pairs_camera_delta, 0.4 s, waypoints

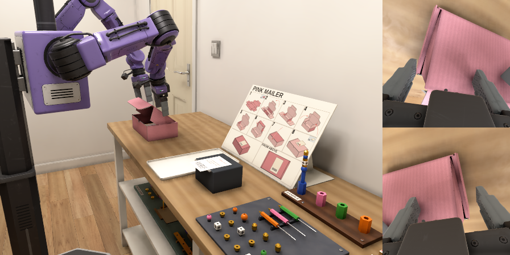R -135 -86 1390, 9 87 49, 38 43 -82, 94. L -236 -141 1522, 18 96 20, 60 5 -80, 94. Base. Camera 474, 0 -95 -30

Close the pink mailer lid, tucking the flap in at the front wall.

R: position x=+19 y=+5 z=+28 rotation rx=-13.1 ry=-4.9 rz=+0.2 | L: position x=+10 y=-18 z=-3 rotation rx=+6.0 ry=+6.2 rz=+12.4 | base forward=+0 left=+0 turn_left=+0.0
